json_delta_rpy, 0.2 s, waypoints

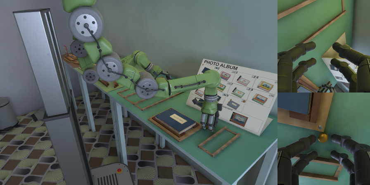R 595 -271 21, 5 -8 -99, 82 57 0, 26, tips 18 -21 147, 18 21 146, -18 21 146, -18 -21 146. L 524 107 111, 67 -14 -73, 74 -3 68, 30, tips 18 23 146, 18 -23 146, -18 -23 146, -18 23 147. Base. Camera 68 -895 611, 23 86 -46, 96 -28 -5

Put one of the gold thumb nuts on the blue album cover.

{"right": {"position": {"x": -0.3, "y": -0.8, "z": -2.9}, "rotation": {"roll": 0.0, "pitch": -0.2, "yaw": 0.0}, "grip": 0.13, "thumb": {"thumb_x": 0.0, "thumb_y": 4.9, "thumb_z": 0.0}, "index": {"index_x": 0.0, "index_y": -4.9, "index_z": 0.0}, "middle": {"middle_x": 0.0, "middle_y": -4.0, "middle_z": 0.0}, "ring": {"ring_x": 0.0, "ring_y": 4.0, "ring_z": 0.0}}, "left": {"position": {"x": -0.1, "y": 0.0, "z": 0.0}, "rotation": {"roll": -0.1, "pitch": 0.0, "yaw": 0.0}, "thumb": {"thumb_x": 0.0, "thumb_y": -0.6, "thumb_z": -0.2}, "index": {"index_x": 0.0, "index_y": -0.4, "index_z": 0.1}, "middle": {"middle_x": 0.0, "middle_y": -0.4, "middle_z": 0.1}, "ring": {"ring_x": 0.0, "ring_y": 0.4, "ring_z": 0.1}}, "base": {"forward": 0.1, "left": 0.1, "turn_left": 0.0}}
